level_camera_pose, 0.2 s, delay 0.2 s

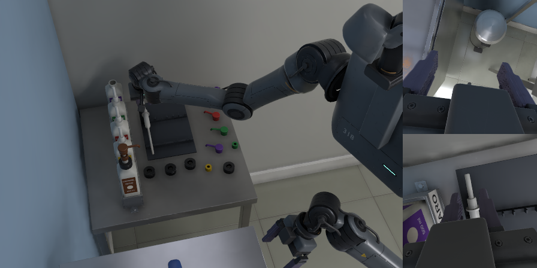R -208 1415 1285, -6 96 29, 98 0 21, 28. L 201 1267 603, -47 87 -16, -31 0 95, 94. Base. Camera 2243, 0 78 62, 100 0 0
R448854571494596529598500521028 L550817401453587484469500595094 B500500500

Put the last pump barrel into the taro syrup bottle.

R448855572494595529598500521028 L551817401453587484469500595094
